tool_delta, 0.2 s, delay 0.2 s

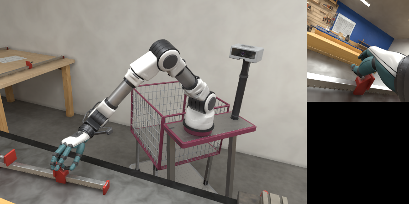R -274 586 692, -15 81 -57, -45 -57 -68, 42, tips 33 49 119, 21 106 124, 4 106 125, -12 49 119. Camera 667, 2 41 91, 100 -6 0

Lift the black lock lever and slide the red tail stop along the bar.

R538485504501501500499t493500501r501502498
